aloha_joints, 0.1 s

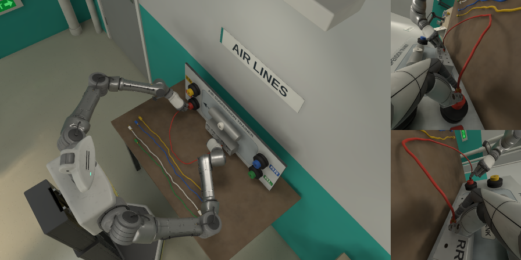R joints 50 35 -59 90 53 -37 -43, 751 -49 879, 62 2 -79, -2 100 1, 3, tips 16 34 135, 18 59 136, 7 49 68, -11 47 59. L joints 59 60 -71 85 113 -30 -89, 753 281 888, 57 -4 -82, 5 100 -2, 3, tips 16 -35 134, 17 -60 137, 7 -48 67, -11 -47 59. Torso joints 761. Base. Camera 131 -603 2493, 31 39 -87, 80 -61 1
[1.026, 1.054, -1.231, 1.482, 1.971, -0.526, -1.551, 0.03, 0.016, -0.035, 0.134, 0.017, -0.060, 0.137, 0.007, -0.048, 0.067, -0.011, -0.047, 0.059, 0.868, 0.615, -1.025, 1.579, 0.924, -0.654, -0.749, 0.03, 0.016, 0.034, 0.135, 0.018, 0.059, 0.136, 0.007, 0.049, 0.068, -0.011, 0.047, 0.059, 0.761, 0.000, 0.000, 0.000]

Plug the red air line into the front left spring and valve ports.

[0.982, 1.063, -1.224, 1.521, 1.921, -0.418, -1.589, 0.00, 0.019, -0.055, 0.127, 0.020, -0.040, 0.129, 0.007, -0.048, 0.067, -0.011, -0.047, 0.059, 0.806, 0.595, -1.007, 1.584, 0.772, -0.594, -0.742, 0.00, 0.018, 0.056, 0.127, 0.021, 0.039, 0.128, 0.007, 0.049, 0.067, -0.011, 0.047, 0.059, 0.760, 0.000, 0.000, 0.000]
